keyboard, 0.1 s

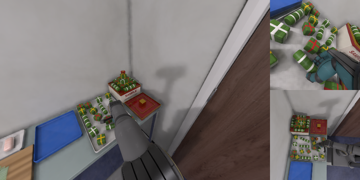R -123 534 345, 10 97 -24, -35 26 90, 31, tips 13 17 104, 18 61 105, 4 61 105. Base. Camera 559, 0 59 80, 100 0 0

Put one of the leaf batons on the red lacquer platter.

> x21 thumb 0 -3 0 index 0 2 0 middle 0 3 0
